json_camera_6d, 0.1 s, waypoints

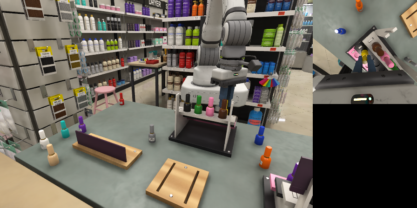R 237 -2 592, 1 93 38, -90 17 -39, 14. Base. Camera 366, -1 -93 -38
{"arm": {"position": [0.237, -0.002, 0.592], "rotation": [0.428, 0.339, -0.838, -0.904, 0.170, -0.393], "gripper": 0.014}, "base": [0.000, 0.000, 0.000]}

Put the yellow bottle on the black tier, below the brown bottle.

{"arm": {"position": [0.237, 0.001, 0.593], "rotation": [0.425, 0.337, -0.840, -0.905, 0.168, -0.390], "gripper": 0.000}, "base": [0.000, 0.000, 0.000]}
